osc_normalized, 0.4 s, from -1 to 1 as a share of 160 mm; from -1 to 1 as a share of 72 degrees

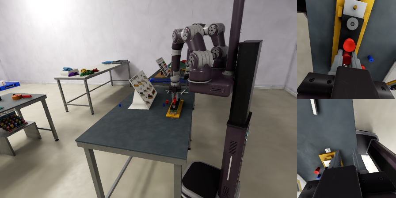R 318 -261 123, 0 0 -100, -94 -34 0, 34. L 328 -11 90, 0 0 -100, 94 35 0, 23. Base. Camera -249 1032 569, 59 -72 -36, -79 -61 -7

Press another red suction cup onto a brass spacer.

[-0.003, 0.003, 0.002, 0.000, 0.000, 0.000, 0.28, -0.007, 0.000, -0.036, 0.000, 0.000, 0.000, 0.73, 0.000, 0.000, 0.000]
